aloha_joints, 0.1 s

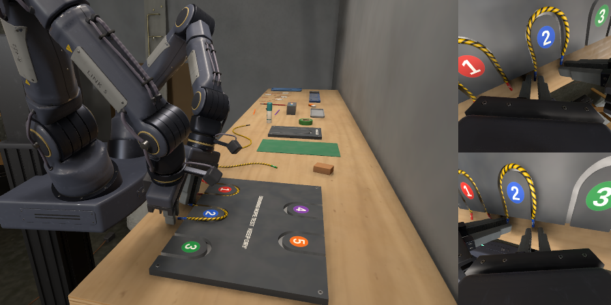R joints 27 16 2 122 -2 48 -19, 312 -269 880, -11 38 -92, -8 -93 -37, 13. L joints -33 58 18 91 -11 44 25, 328 -192 878, -23 -30 -93, -47 -80 37, 13. Torso joints 495. Base. Camera 489 -828 1215, -9 94 -33, 100 9 -1
[-0.572, 1.010, 0.319, 1.586, -0.199, 0.774, 0.430, 0.12, 0.470, 0.286, 0.040, 2.135, -0.031, 0.831, -0.326, 0.12, 0.495, 0.000, 0.000, 0.000]

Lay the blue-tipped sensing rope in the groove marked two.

[-0.571, 0.958, 0.325, 1.633, -0.192, 0.777, 0.439, 0.25, 0.462, 0.232, 0.044, 2.145, -0.026, 0.874, -0.317, 0.12, 0.495, 0.000, 0.000, 0.000]
